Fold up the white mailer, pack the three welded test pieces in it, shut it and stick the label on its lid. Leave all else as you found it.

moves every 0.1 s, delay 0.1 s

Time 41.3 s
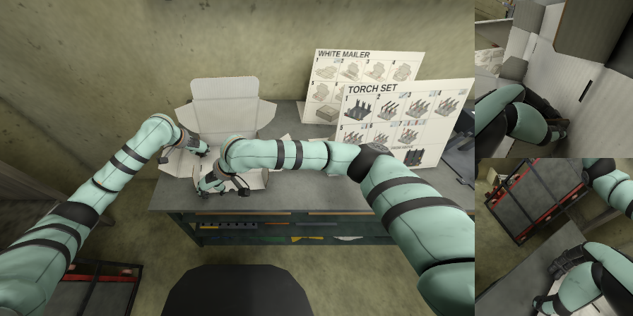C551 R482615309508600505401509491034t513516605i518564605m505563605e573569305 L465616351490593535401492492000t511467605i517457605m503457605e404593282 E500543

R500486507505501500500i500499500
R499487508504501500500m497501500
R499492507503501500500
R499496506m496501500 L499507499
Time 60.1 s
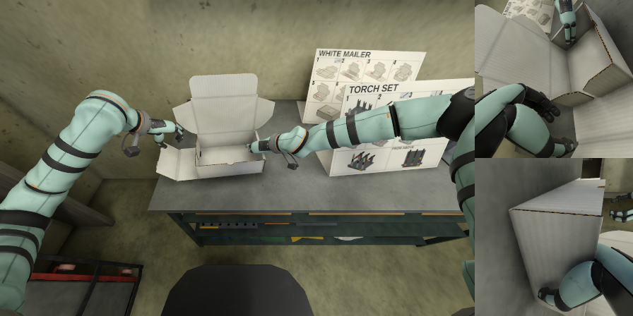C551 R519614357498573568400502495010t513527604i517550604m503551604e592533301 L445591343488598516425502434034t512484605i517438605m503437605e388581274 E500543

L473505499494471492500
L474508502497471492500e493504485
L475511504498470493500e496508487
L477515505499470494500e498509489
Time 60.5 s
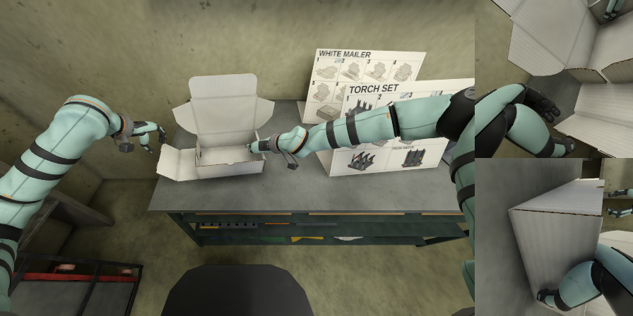C551 R519614357498573568400502494014t512525605i517552605m503552605e592534301 L433593342498600504460503408035t512485605i517438605m503437605e382580267 E500543

L483522505501472493500e502516488
L491531504502475491500e508525486
Rt501501500 L503539503502484490500e514532484
L513540501503493490500
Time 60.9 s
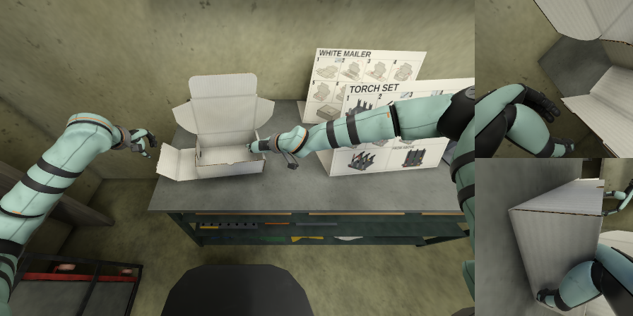C551 R519613357498573568400502494014t512525605i517553605m503552605e592533301 L426603344509599505502505400035t512485605i517438605m503437605e382586261 E500543

L511525500
L505508499501500499500
hold
Rt500501499
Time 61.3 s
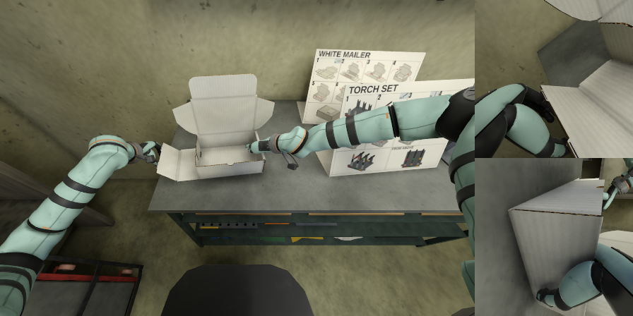C551 R519614357498573568400502494014t513526605i517553605m503552605e592534301 L429615344518598508509507401035t512485605i517438605m503437605e387595256 E500543

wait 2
L502499501
hold
L502498500
hold
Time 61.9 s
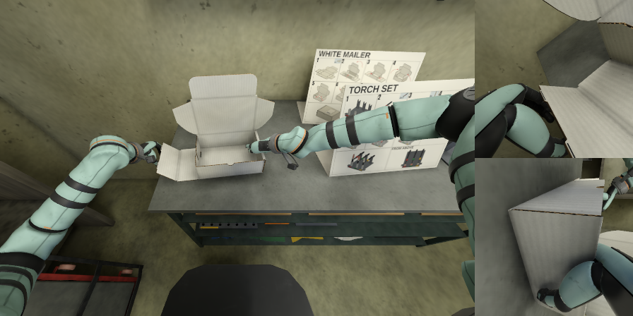C551 R519614357498573568400502494013t513526604i517553605m503552605e592534301 L429615345518598508509507401035t512485605i517438605m503437605e387595257 E500543

hold
L503499499501499499500
Rt500500501 L510503495502496492500
L518506492503493487500
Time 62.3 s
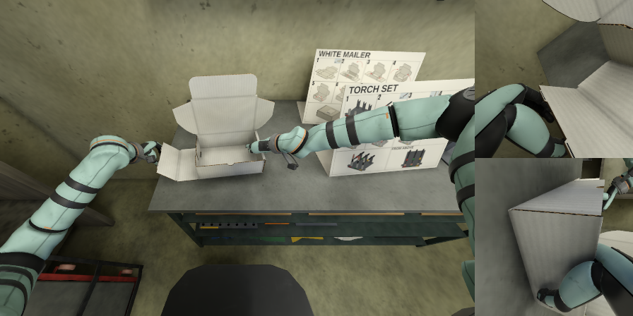C551 R519614357498573568400502494013t513526604i517553605m503552605e592534301 L430615345519598509510507401035t512485605i517438605m503437605e387596257 E500543

L524504495504494490500
L525501499506497495500
L520498500520501500500
Rt500501500 L512495499534503504500t501500500
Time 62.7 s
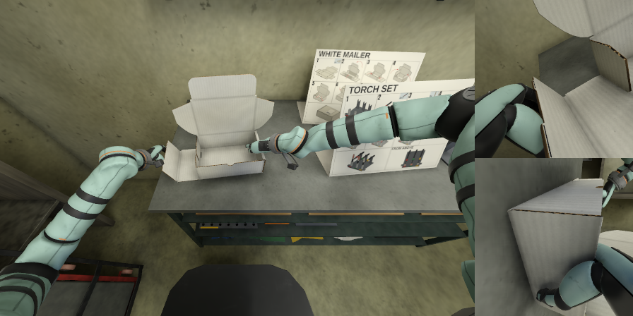C551 R519614357498573568400502494014t513526605i517553605m503552605e592534301 L439616343532593517519512402034t512484605i517438605m503437605e392603253 E500543

L508492498534503506500
L509488499526504507500
R501503500t500501499 L512482501516509509500i501501500
L515477503508514512500
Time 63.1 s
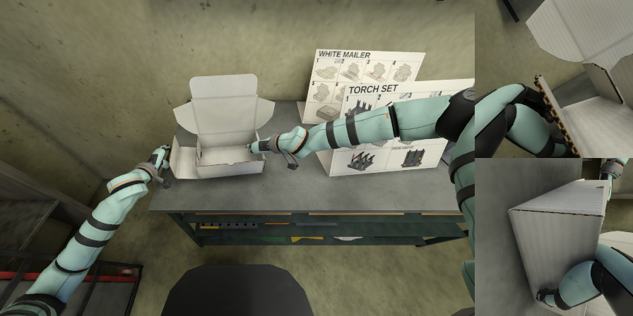C551 R519614357498573568400502494014t513525605i517553605m503552605e593534301 L442612344527580554512553416034t513484605i516437605m503437605e398611239 E500543

L519476504506516517500
L524478505508517521500i502501501
L528483505513518520500
Rt500502500 L529488506518520518500i502502500
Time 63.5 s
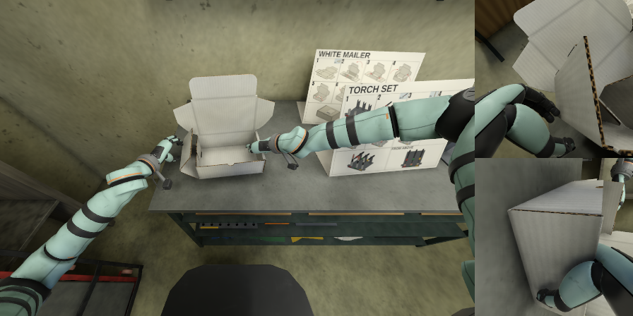C551 R519614357498573568400502494014t513525604i517553605m503552605e593534301 L450603346520578559480562424034t513484605i517437605m503437605e390602249 E500543

L525494506516520515500
L520498506510519513500
L518500504505518512500
Rt499502499 L518500503502517513500
